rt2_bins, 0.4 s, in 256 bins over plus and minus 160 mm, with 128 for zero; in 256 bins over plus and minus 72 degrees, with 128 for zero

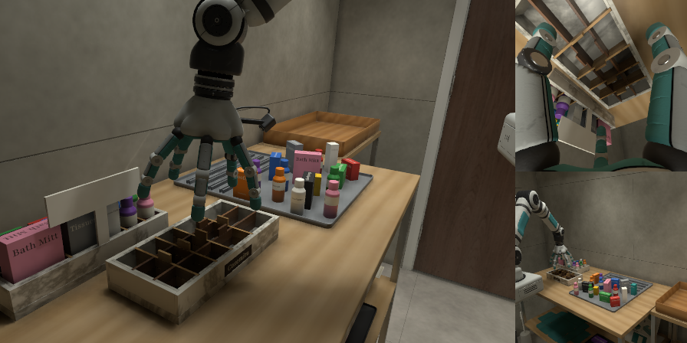R 639 231 135, 8 9 -99, 18 98 10, 158, tips 0 -90 147, 85 -28 147, 53 72 147, -52 72 147, -85 -28 147. Base. Camera 377 707 354, 32 -89 -32, -94 -35 5

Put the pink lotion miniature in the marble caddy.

0 117 112 127 127 129 128 20 128 138 128 121 131 128 124 122 128 132 122 128 136 130 128 128 128 128
